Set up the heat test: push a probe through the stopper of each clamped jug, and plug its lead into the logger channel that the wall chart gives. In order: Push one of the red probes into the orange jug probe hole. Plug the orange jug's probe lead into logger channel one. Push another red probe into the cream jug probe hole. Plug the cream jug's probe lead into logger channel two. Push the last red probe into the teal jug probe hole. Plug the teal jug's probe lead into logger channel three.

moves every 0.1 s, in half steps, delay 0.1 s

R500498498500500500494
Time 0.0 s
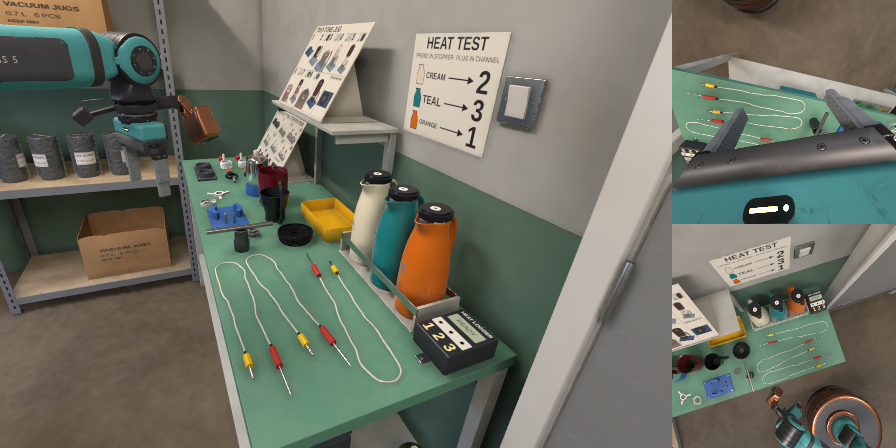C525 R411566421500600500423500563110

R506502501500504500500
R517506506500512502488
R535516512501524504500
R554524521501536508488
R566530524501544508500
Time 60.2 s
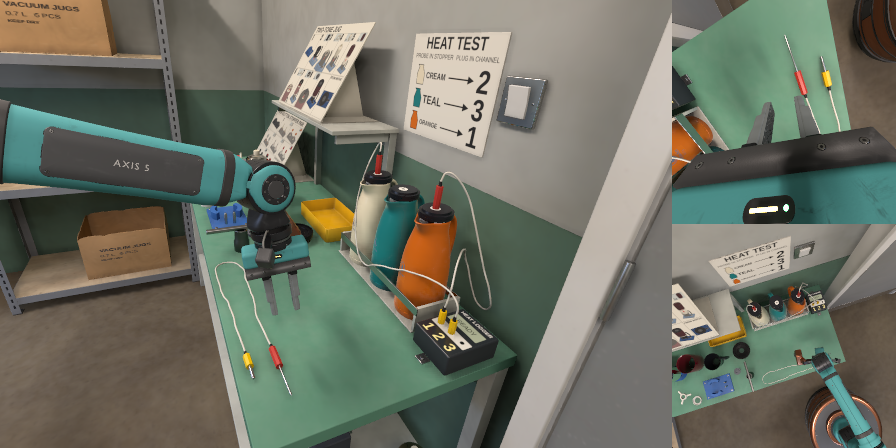C525 R482609383516598486405512470030

R478572483467480508500
R490564485475486507500
R495542489485492504500
R497522494492496501500
hold
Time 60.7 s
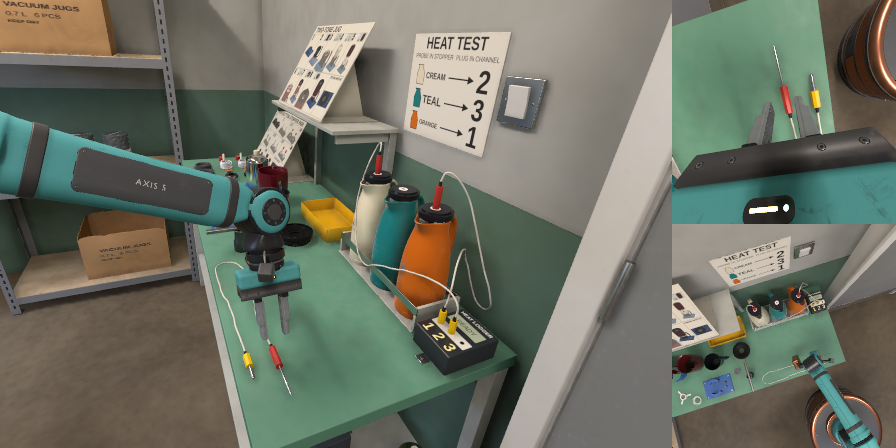C525 R479622380514594470409500458030

hold
hold
R500512496
R503530492500498500500
R503550488
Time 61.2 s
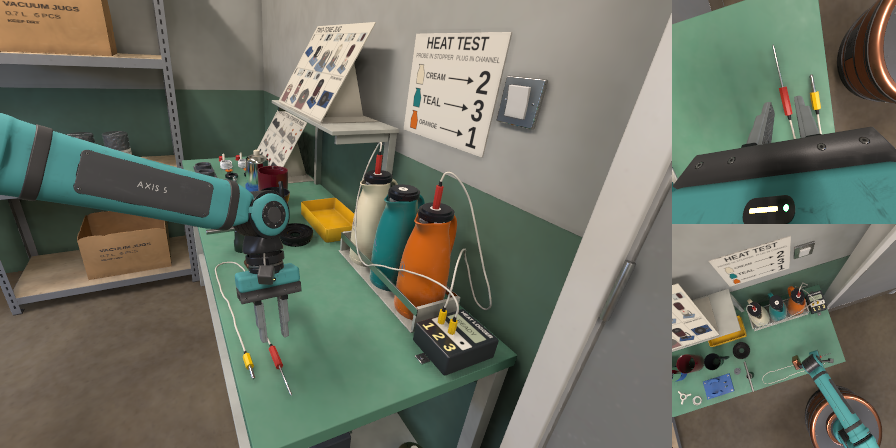C525 R479624380515594469409500458030

R503560488
R501558492
R500550496
R500534498
hold
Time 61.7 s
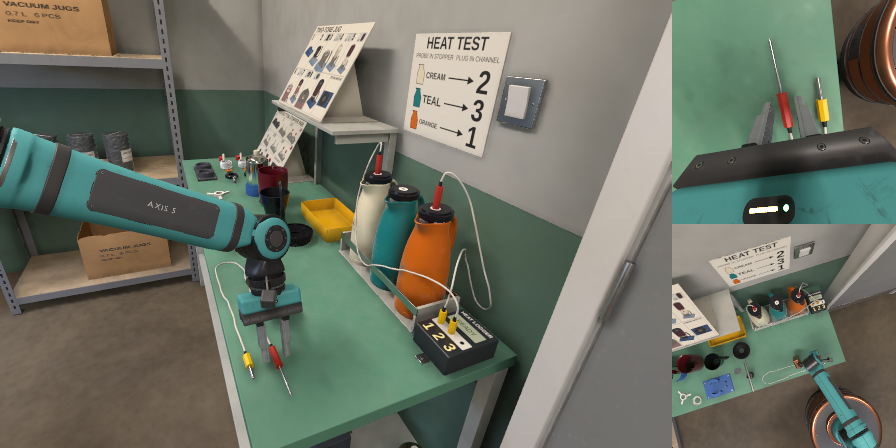C525 R480635378515594469410500457030

hold
R498498500500500500470
hold
hold
hold
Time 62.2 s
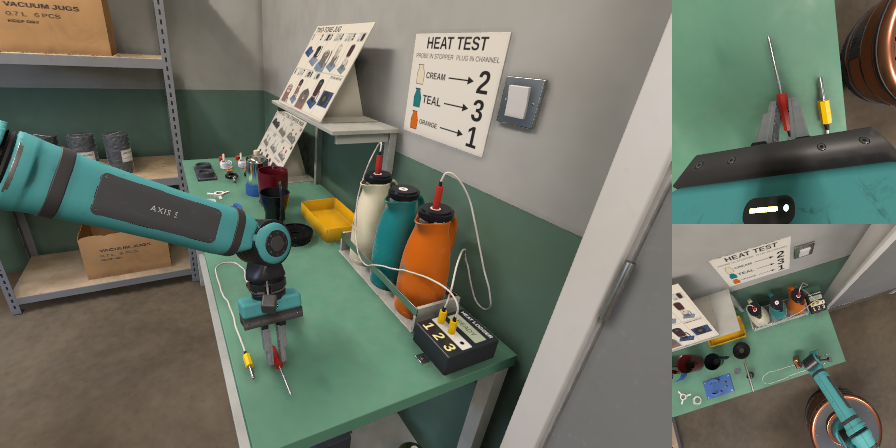C525 R480636378514594469410500457014

hold
hold
R505478505504502499500
R513460512509506495500
R531444530517514490500
R546440548524522487500
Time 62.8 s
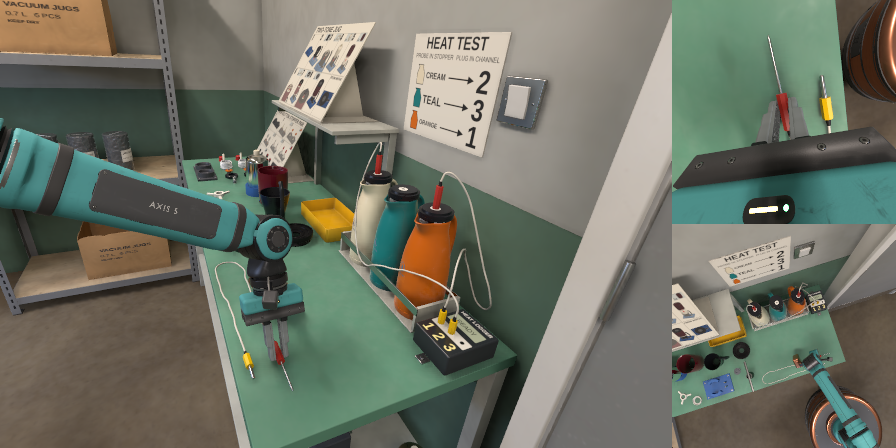C525 R481633380515595471409502459014

R557446561530528484500
R560450570534530482500
R558452570535532480500
R556448569537532480500
R552446567537532480500
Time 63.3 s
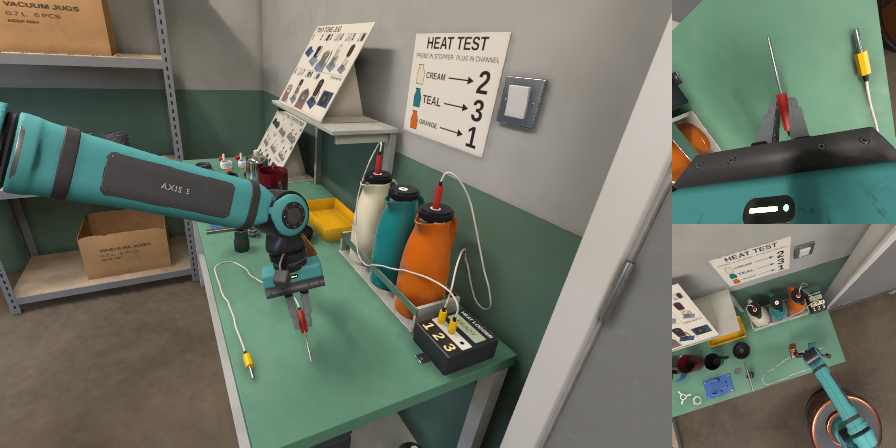C525 R494622393523597489404521482014

R548442564537530480500
R545438562535530480500
R539434559535530480500
R535430557535532480500
R532426552537532480500
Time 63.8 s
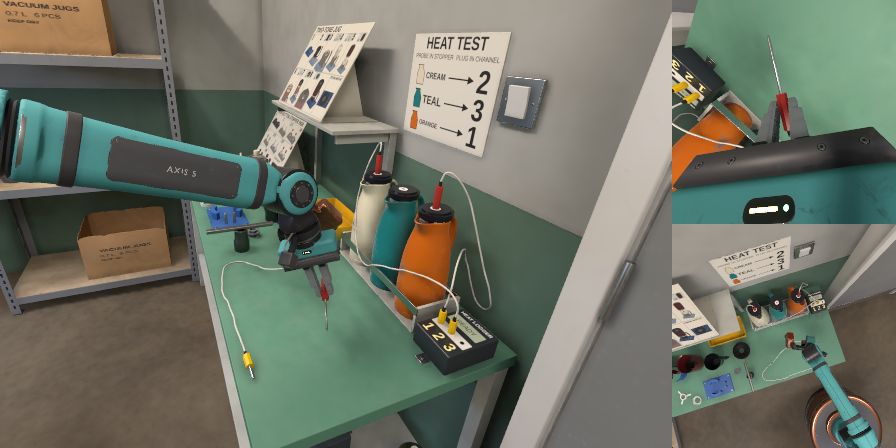C525 R503610405535594505407534509014

R530422550537532480500
R527418546537532480500
R523414543535532480500
R519410541535532480500
R517406538535530480500
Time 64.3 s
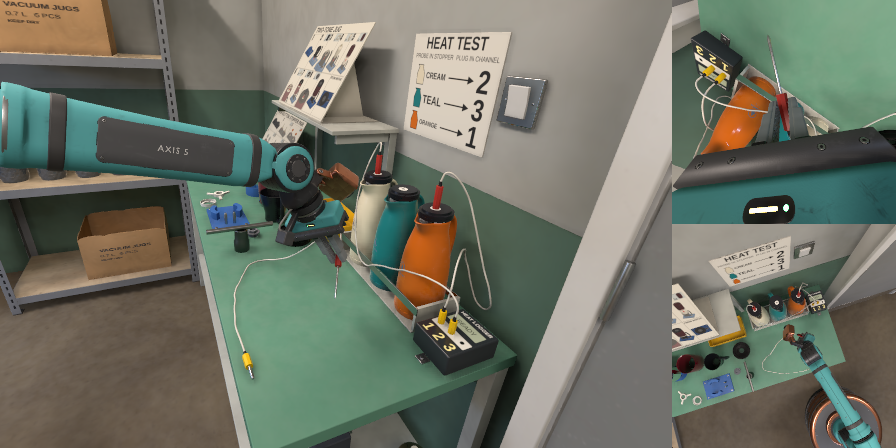C525 R509594414549585517417540539014

R516406536535530480500
R516404536537532480500
R514406536537532480500
R514406534535532480500
R514404534535532480500
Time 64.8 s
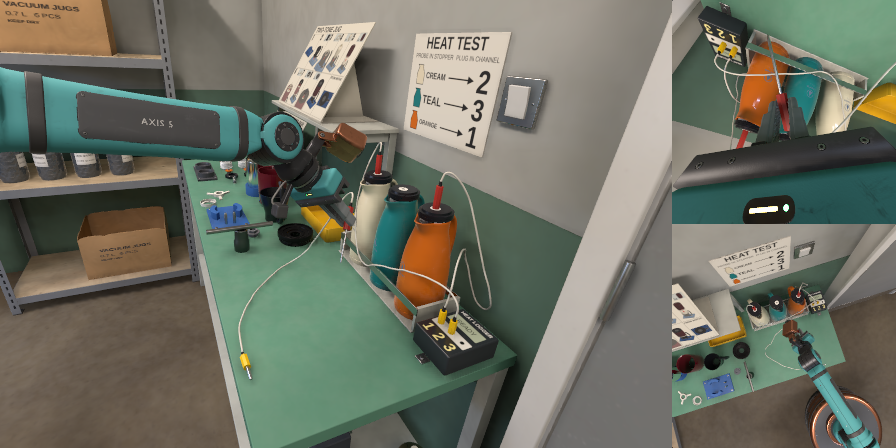C525 R512576421565573524434538565014

R514402534535532480500
R514404532535532480500
R514404532535532478500
R516406534535530478500
R520410537535532480500
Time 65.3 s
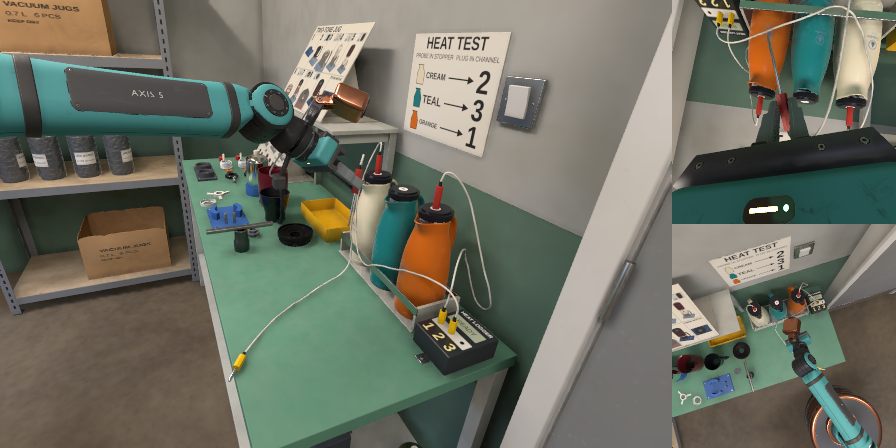C525 R516558428579557523455528585014

R527418540537532480500
R538428549537532480500
R551442557535532480500
R566462567533530480500
R578484572530528482500
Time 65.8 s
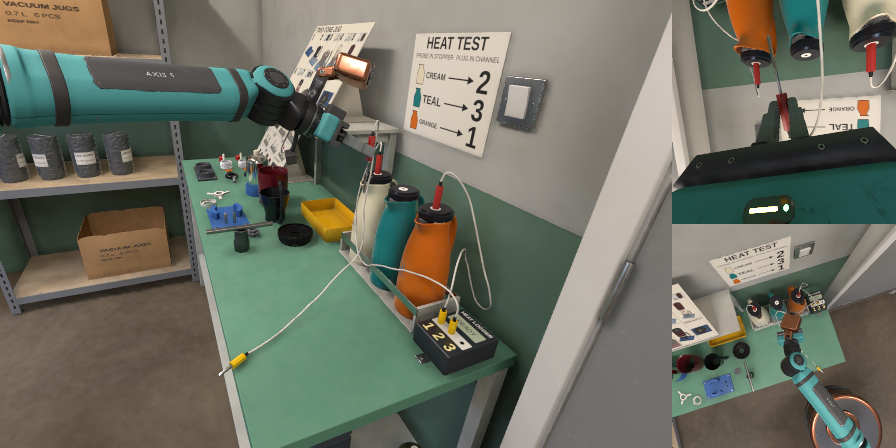C525 R524545438589542516478510597014

R573500565524522485500
R560508552517514490500
R537506531509508493500
hold
R505500505
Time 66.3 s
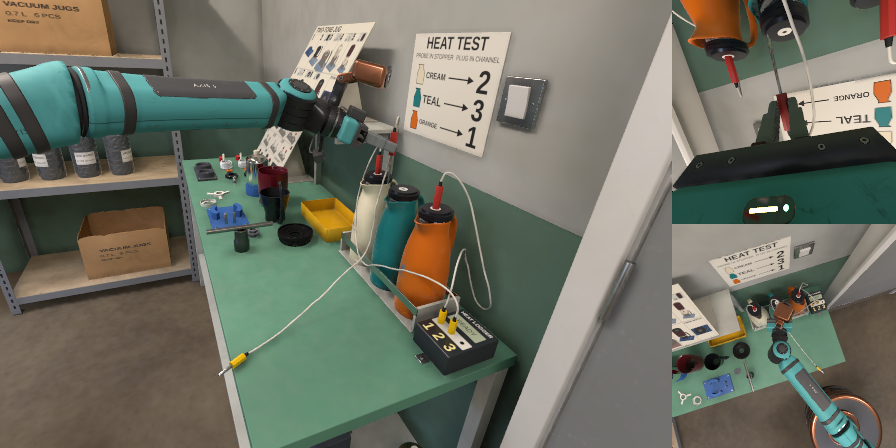C525 R535546448594534511488500599014

hold
hold
hold
hold
hold
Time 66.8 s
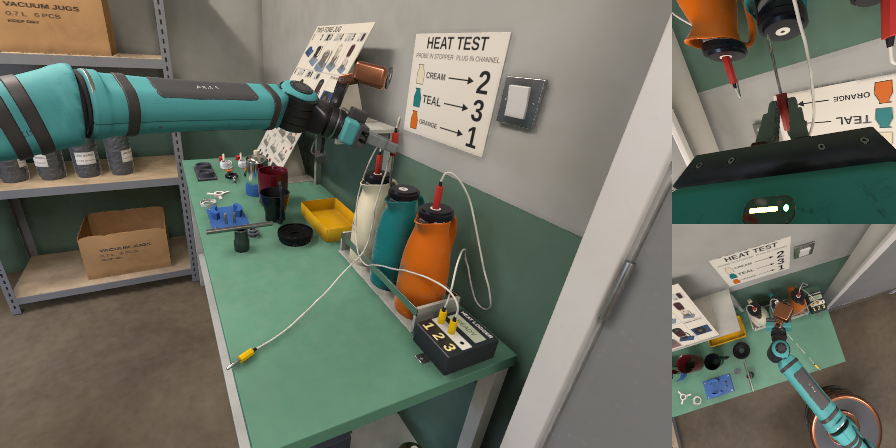C525 R536546448594533511488500599014

R511500505
R526502515
R541506523
R547510528
R541512523
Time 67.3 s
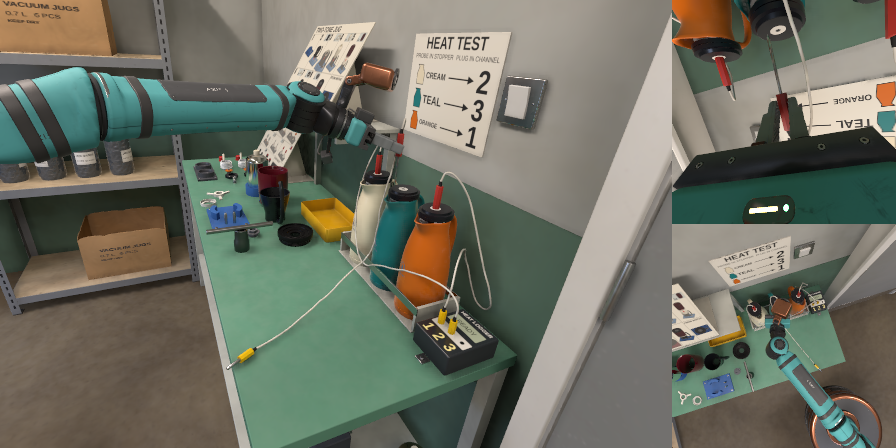C525 R540547450594534511488500599014

R532514518
R519516510
R507518505
R502514502
hold
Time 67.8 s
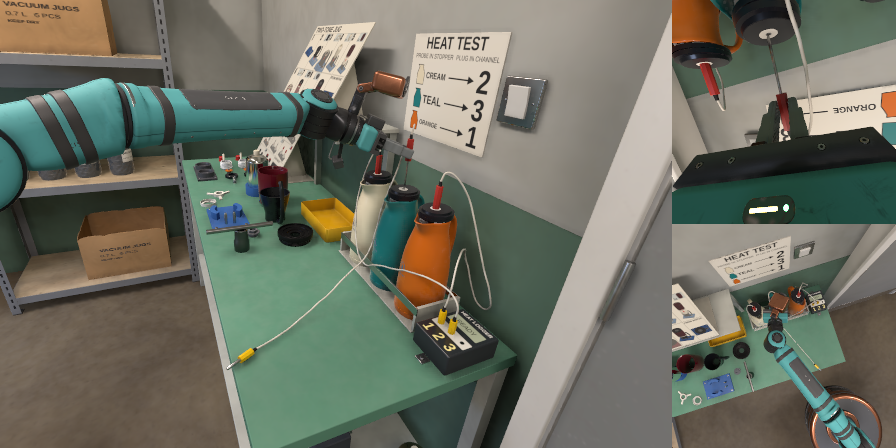C525 R545550453594533511488500599014

hold
hold
hold
R500514498
R500532500
R500554500
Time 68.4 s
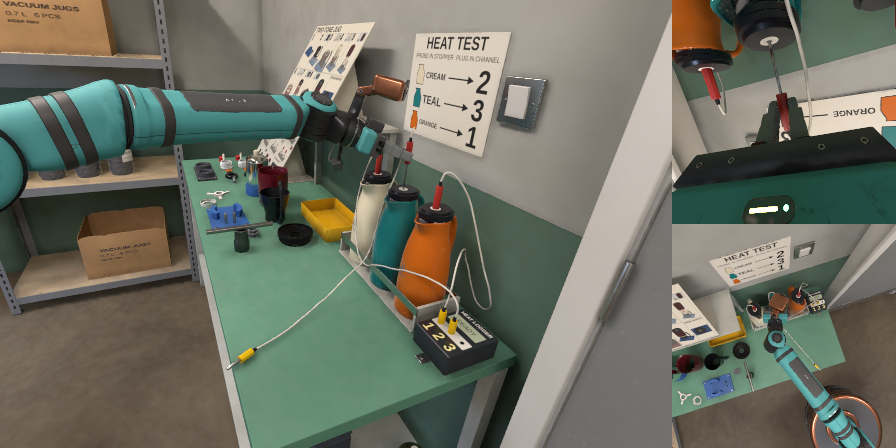C525 R545553453593534511488500599014

R498562500
R498566500
R498564500
R500562500
R500548500
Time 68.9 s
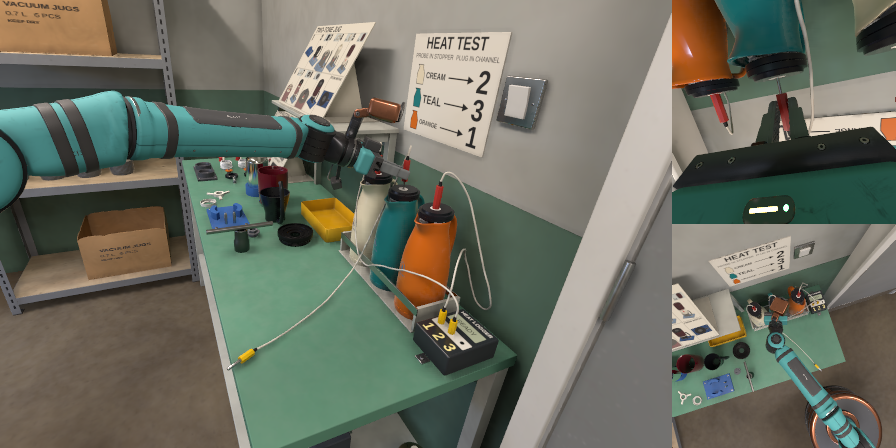C525 R545563453594532511488500599014

R500530500
hold
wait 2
R500502500
R500496500
hold
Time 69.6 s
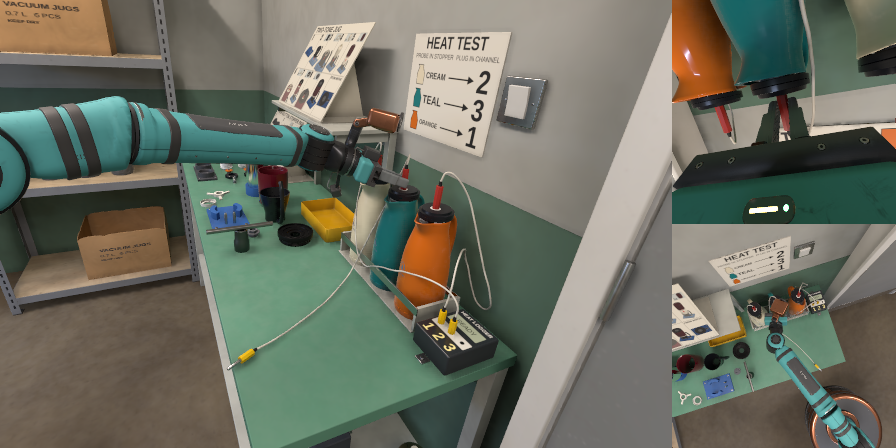C525 R545567453594533511488500599014

R500494500
hold
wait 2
R498494500502500500512
hold
hold
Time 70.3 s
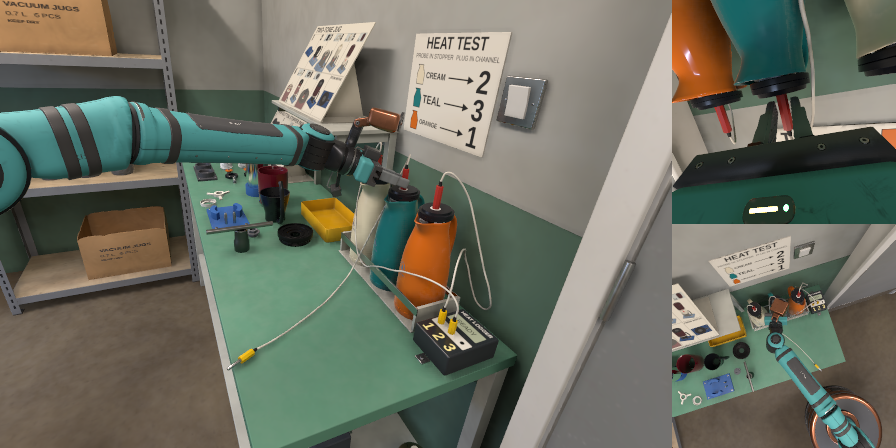C525 R545567453594533511489500599026

hold
hold
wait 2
R478492495
R455488492498498504500
R423486485493494511500
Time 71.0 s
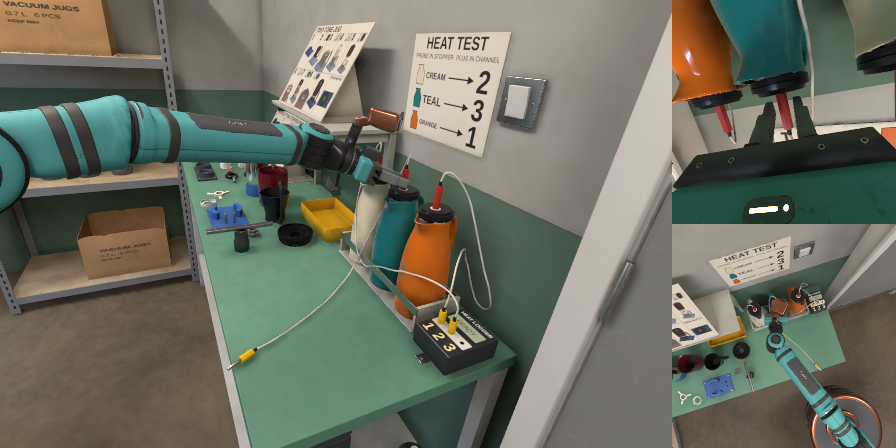C525 R543566453594533511488500599026

R400490474487490523500
R396506457482486532500
R402526444479484538500
R414544433477482541500
R422552426477482543503
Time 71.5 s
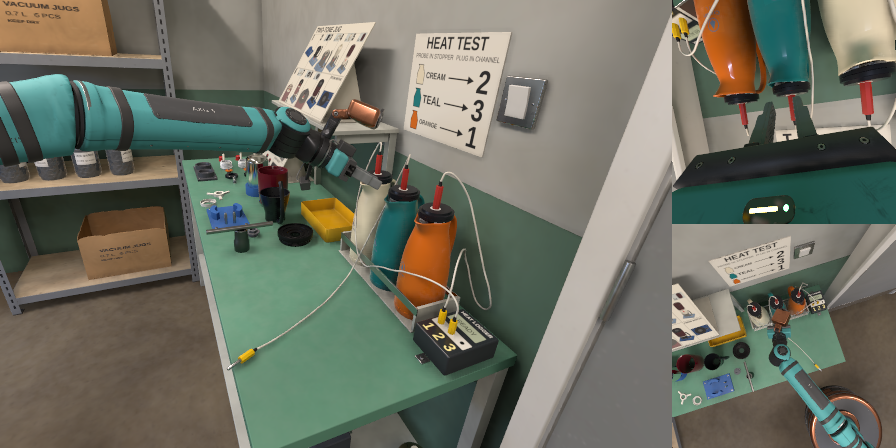C525 R526568446586550514481507598026

R425554422477482543500
R425554418477482543500
R425554418477482543500
R423554418477482543500
R423554418477482543500
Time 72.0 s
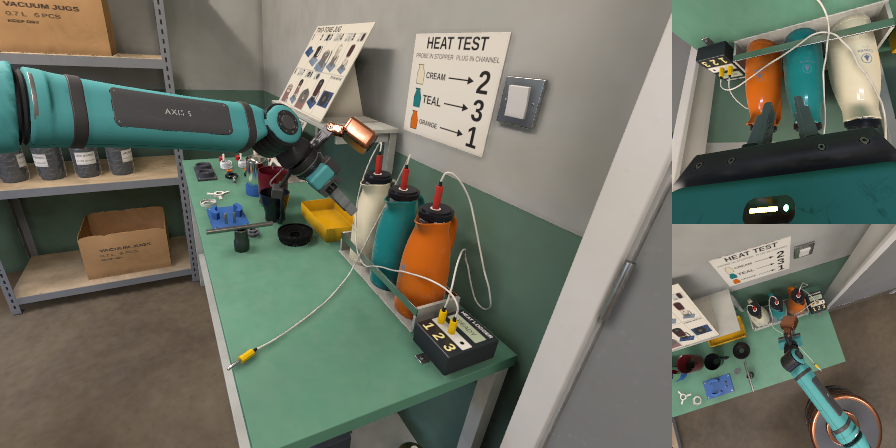C525 R512579431566574513466514593029

R423554418477482543500
R423552418477482543500
R424552416475482543500
R424550414475482543500
R424550414475482543500
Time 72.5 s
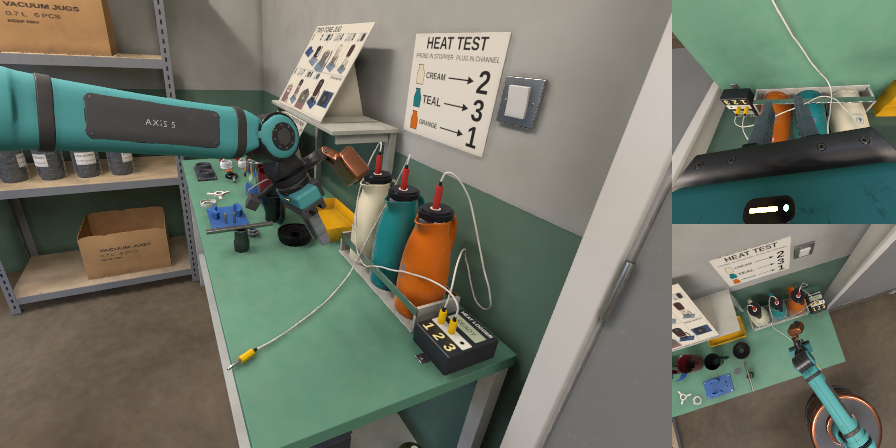C525 R495591414538593506448516584029

R426550414475484543500
R424550414475484543500
R424548414475484543500
R424548412475484543500
R428552415475484543500
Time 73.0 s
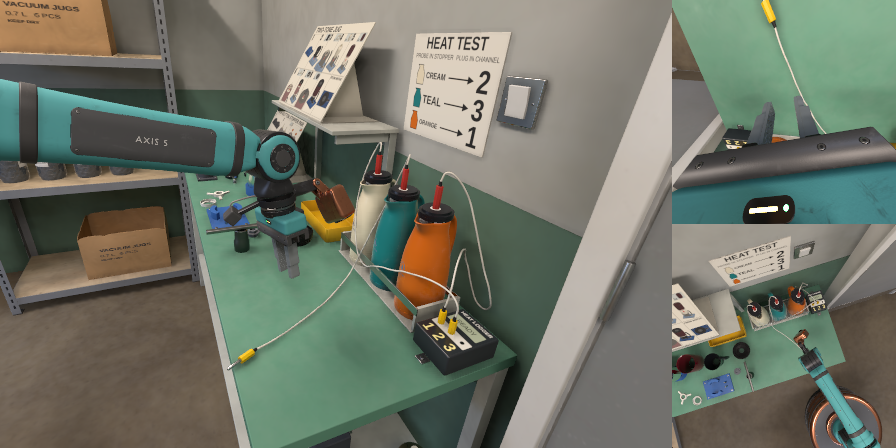C525 R480602397509599493435511575029

R430560417475482543500
R437574426477482541500
R445586437477484539500
R461584455480488532500
R475570471485492524500
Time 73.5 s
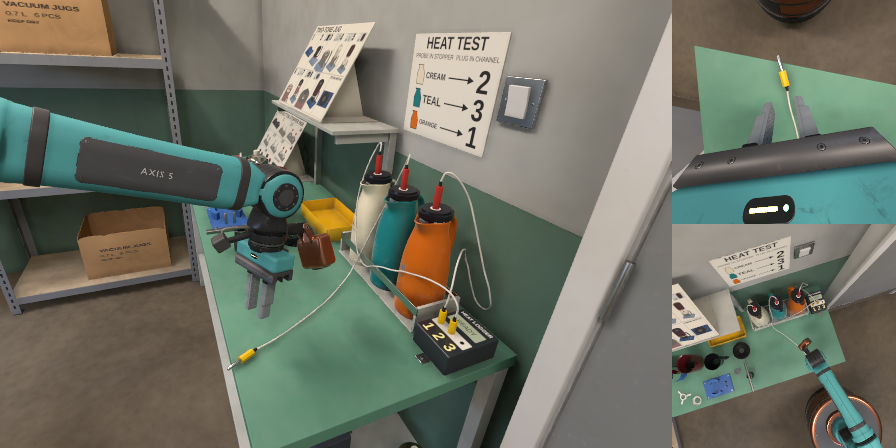C525 R469615385486597479425503566029

R486546482
R493522491495498507500
hold
hold
hold
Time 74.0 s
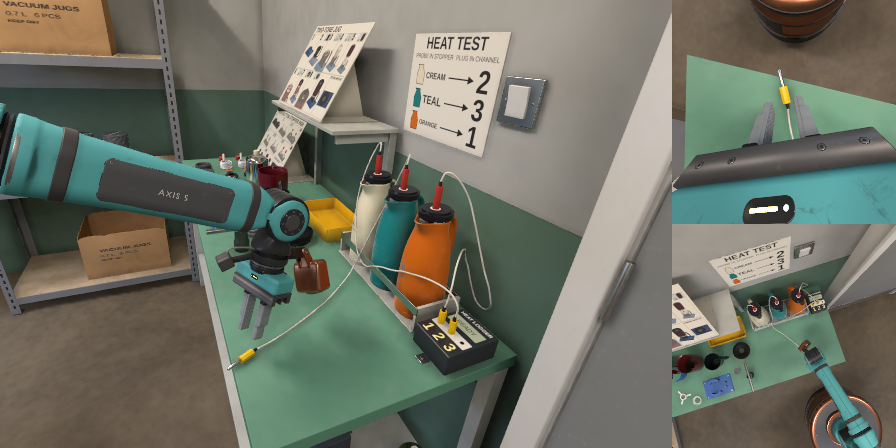C525 R466622382478594474423500564029

hold
R497514496500498500500
R493530493500496500500
R491550491
R491560491500496498500
R493558493
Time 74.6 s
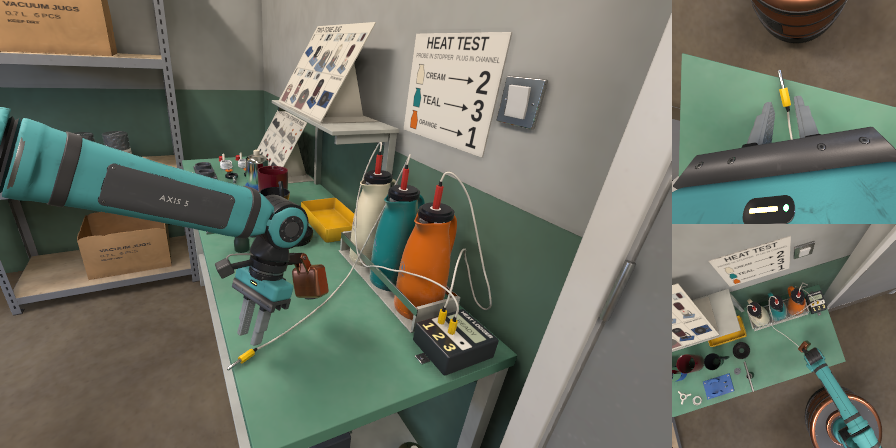C525 R466628381478594473422500563029

R495550495
R496532498
hold
R498504500
R498498500500500500471
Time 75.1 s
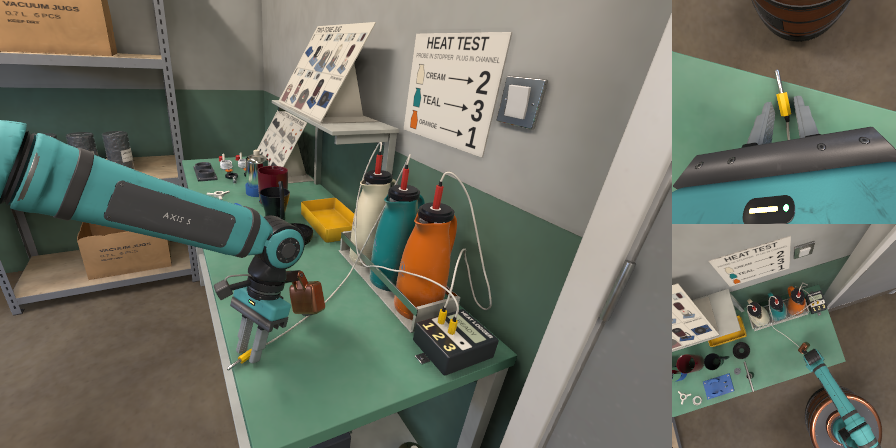C525 R465636380479594473421500562029

hold
hold
hold
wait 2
R500478500502500496500
R502458502509500495500
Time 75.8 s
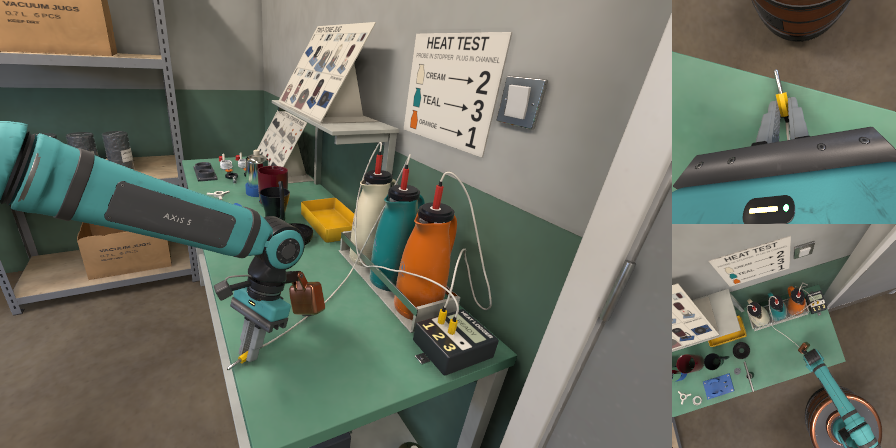C525 R465636380479594473421500562014

R509440505521500493500
R517432510535500494500
R529434512545500495500
R536438515551500494500
R546446516553500494500
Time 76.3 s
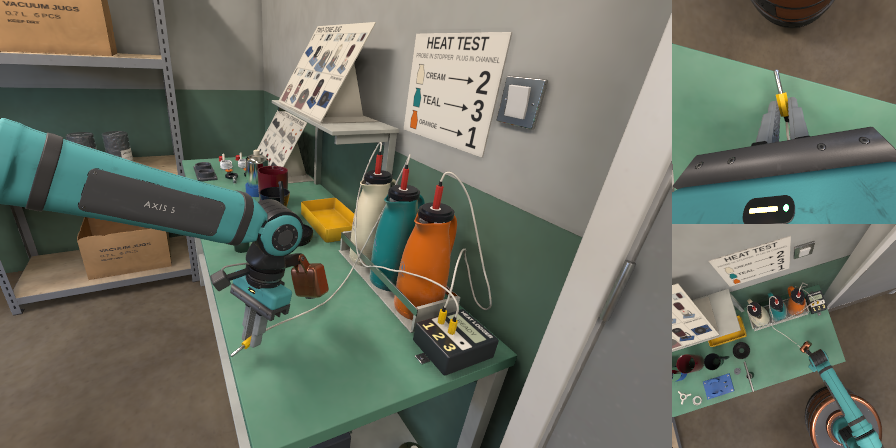C525 R468626382482598488421493561014

R552452519553498492500
R558460517554500490500
R564466518552500488500
R568466516552502486500
R570468517550502484500
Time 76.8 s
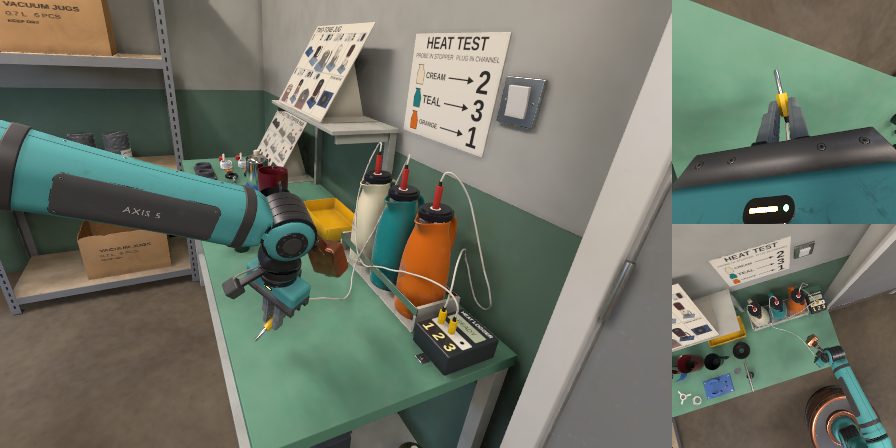C525 R480617386488596526420475554014

R574466517549502480500
R577466515549504478500
R579466516548506474500
R581468514546508473500
R583468514544510469500
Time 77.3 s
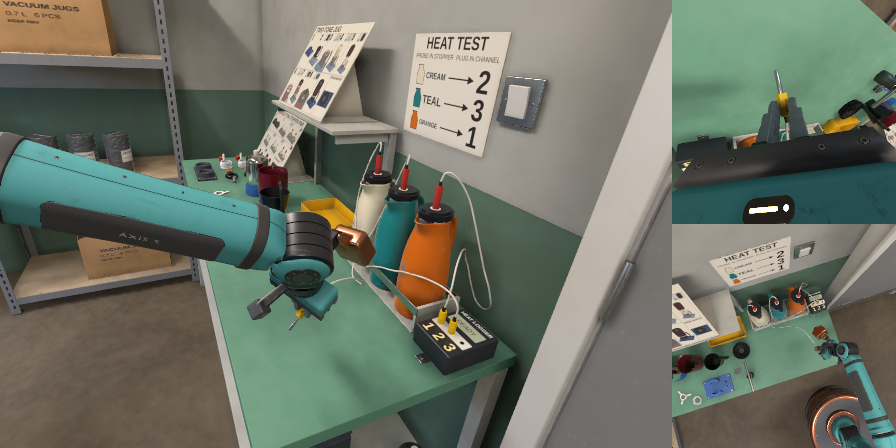C525 R493611388500584554417470547014

R587468515540512469500
R591468513539514464500
R593468511535516464500
R598470510533520462500
R598472508529522463500
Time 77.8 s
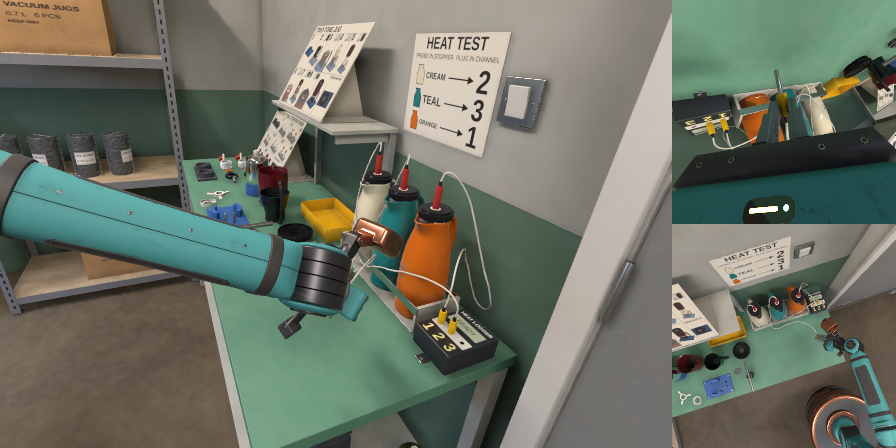C525 R511605391522564574415476546014

R600474508525526463500
R600476508521528464500
R600478506514530465500
R602484505512530469500
R609496499507532473500
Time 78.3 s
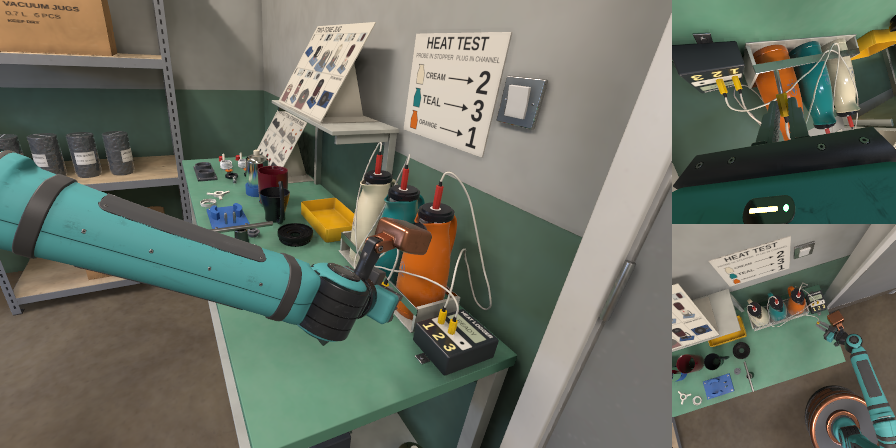C525 R534600392550542576420490559014

R618508492503532476500
R621524485500532484500
R618536478497528490500
R597538480499522494500
R573532483499516496500
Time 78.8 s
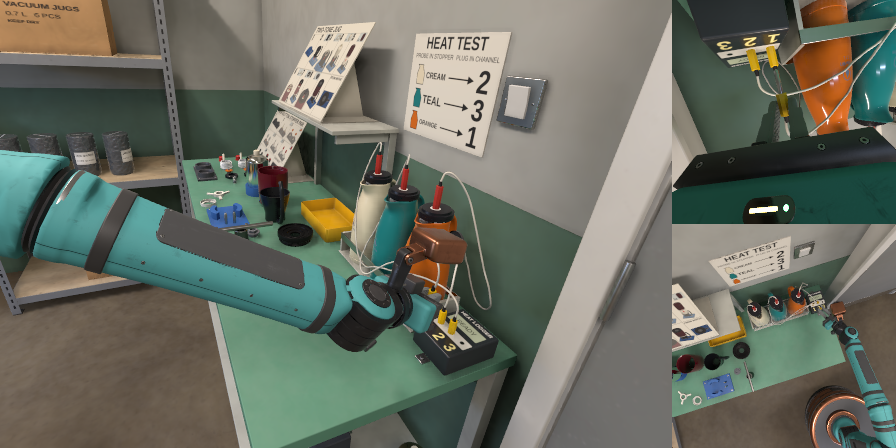C525 R555602390568533565431498572014

R542518489
R519508494
hold
hold
hold
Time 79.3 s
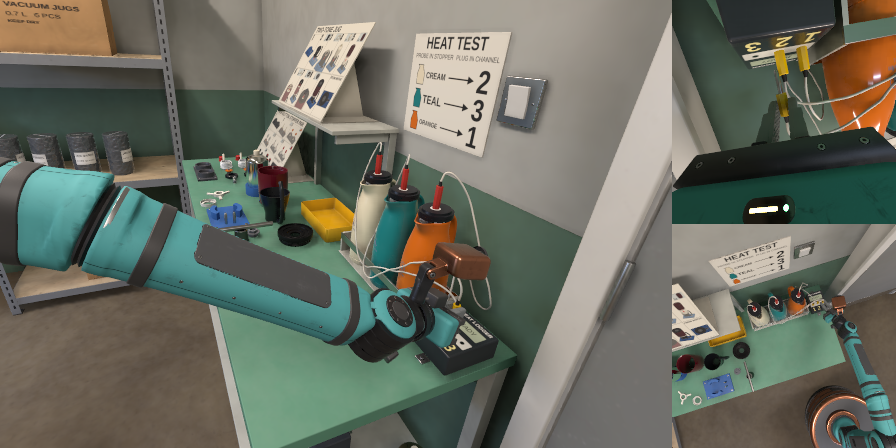C525 R564607388573533560436500577014

hold
R508502497
R517510492
R528518485
R530522484
R524520487
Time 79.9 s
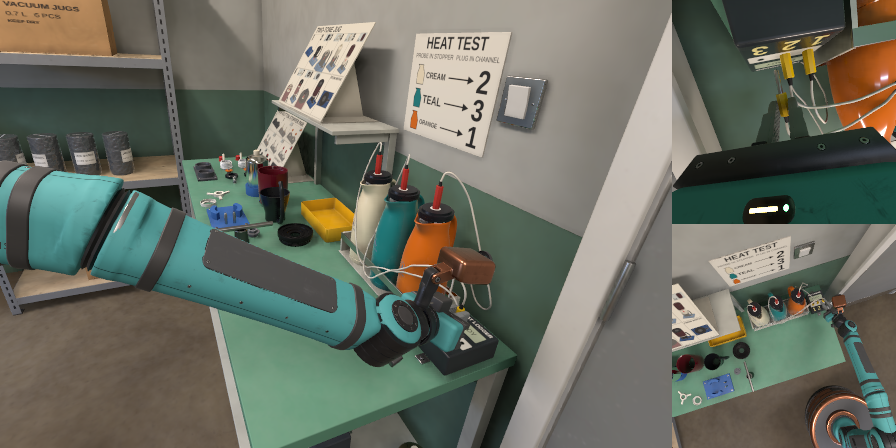C525 R567609386573533560436500577014

R513520492
R504520497
R500516498
R498510500
R498504500
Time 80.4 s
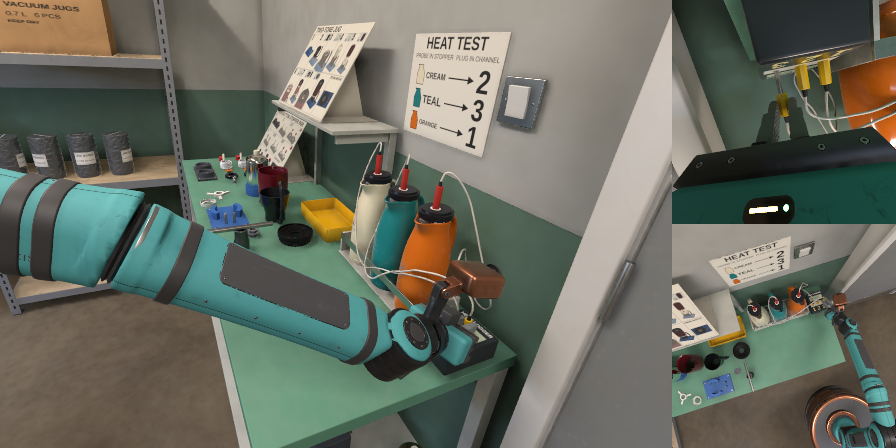C525 R570614385573533560436500577014

hold
hold
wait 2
R498508500
R498520500
R498528500
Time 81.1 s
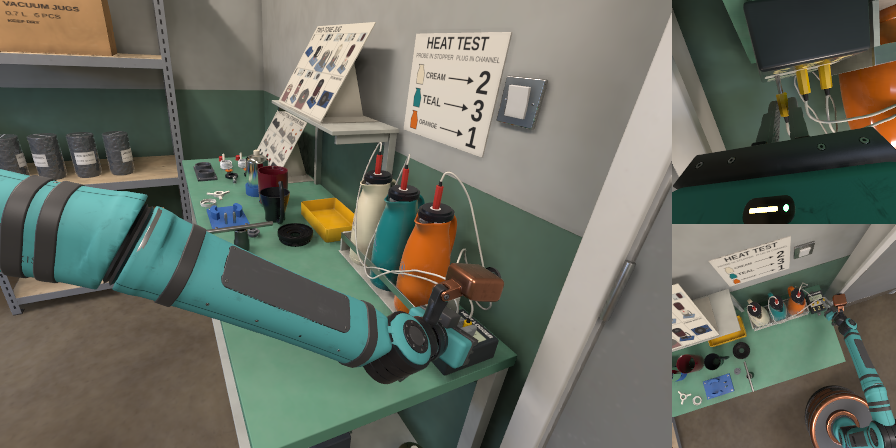C525 R570615385573533560436500577014

R498532500
R500532500
R500532500
R500530500
hold
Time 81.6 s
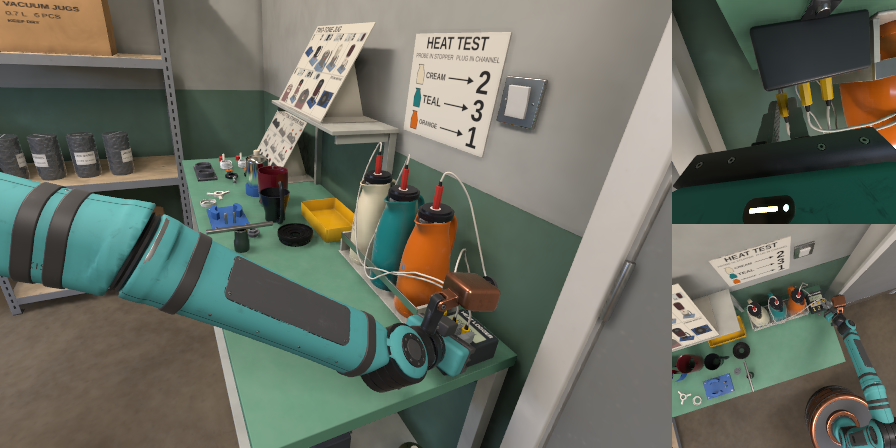C525 R570619385573532561436500577014

hold
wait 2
R500504500
R500496500
hold
hold
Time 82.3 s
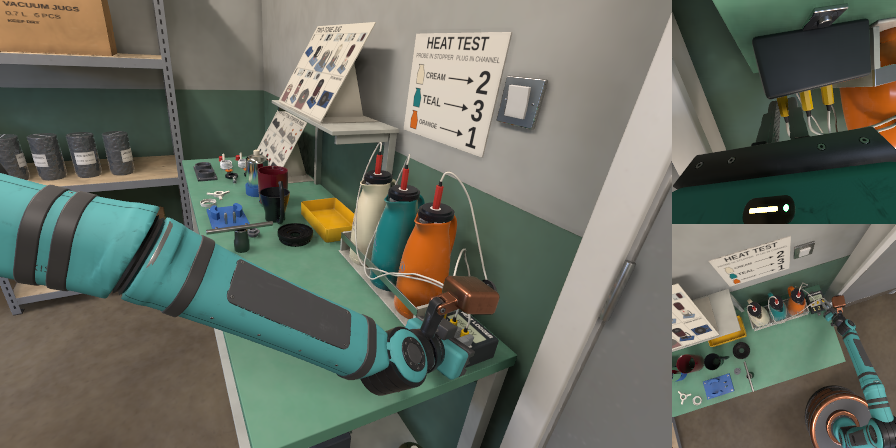C525 R570620385573532561436500577014

hold
hold
R498496500498500500510
R498496500498500500508
hold
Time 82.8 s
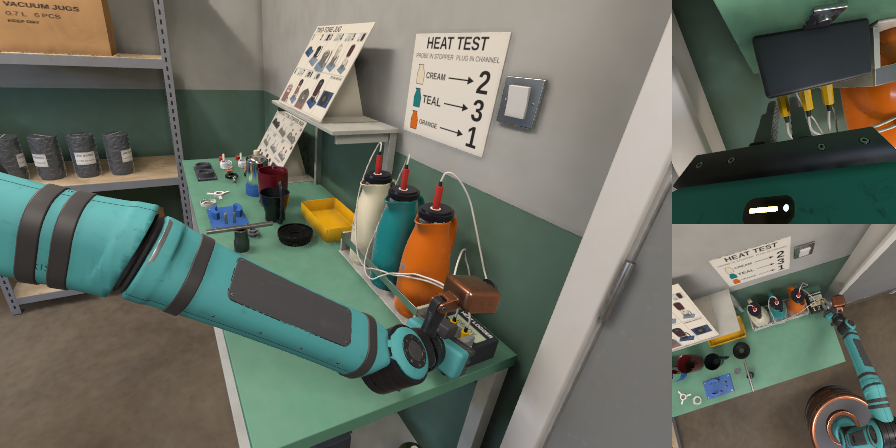C525 R570620385573533560436500577023

hold
R491492495
R480490483
R463476469
R447460455
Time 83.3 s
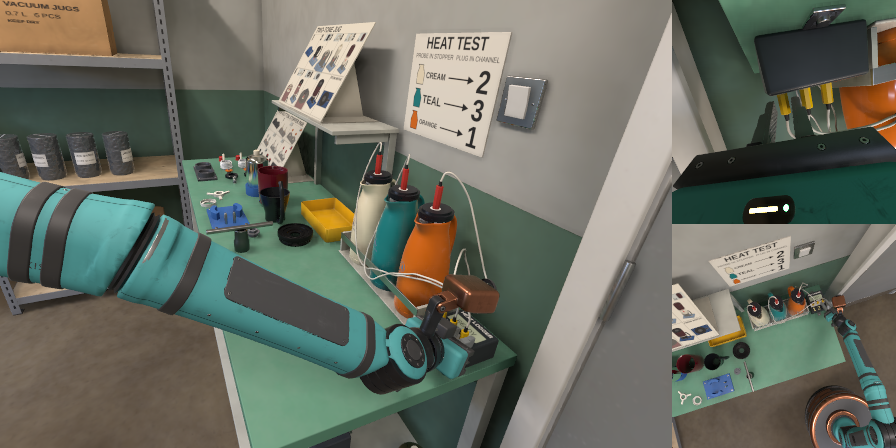C525 R569620383573533560436500577022

R436438446500500500504
R431422441498500504500
R430410443493500507506
R432404445491500511500
R436402448488500513506
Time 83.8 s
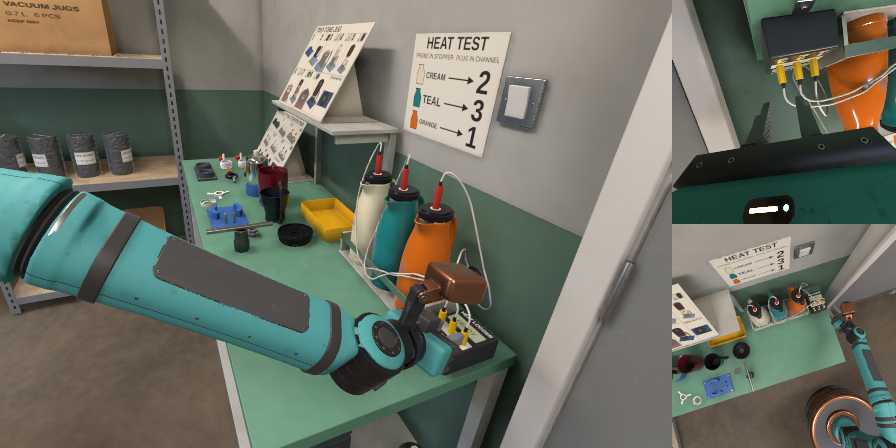C525 R556607373572536560436500577032

R442404449488500513500
R449416455489500511500
R458432465491502509500
R471454476493502507500
R483472488
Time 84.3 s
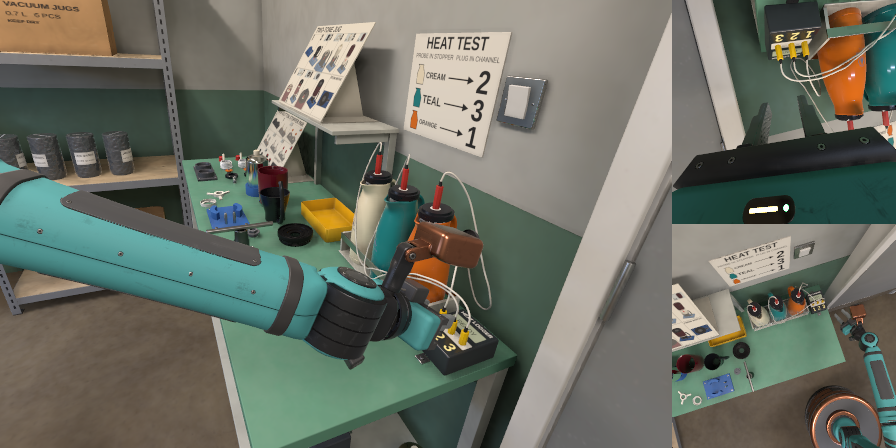C525 R546591365569545557436500577038

R493486495498500502503
R496494498
hold
hold
hold
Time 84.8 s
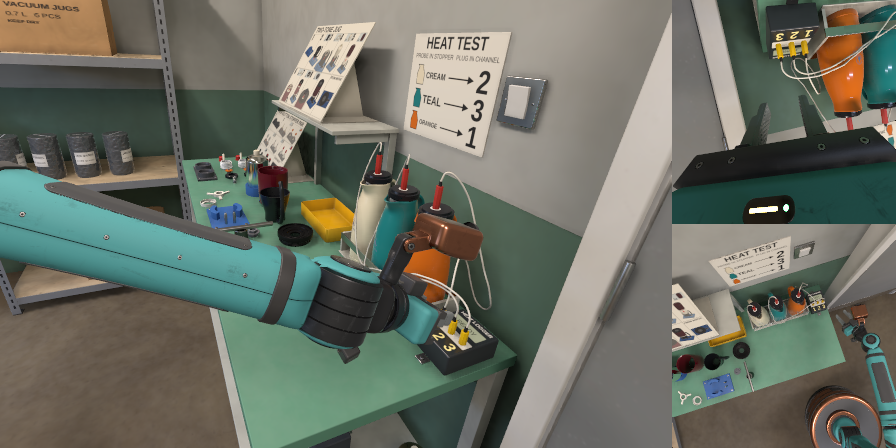C525 R545589364568547556436500577041

hold
hold
hold
hold
hold
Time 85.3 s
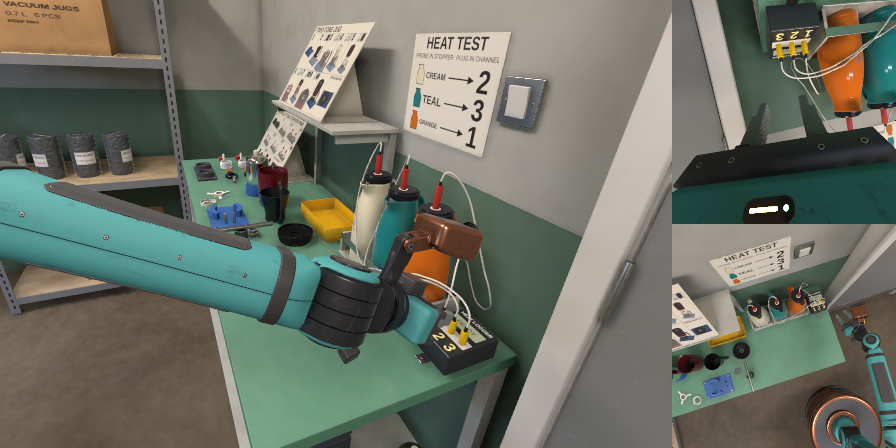C525 R545589364568547556436500577041

done
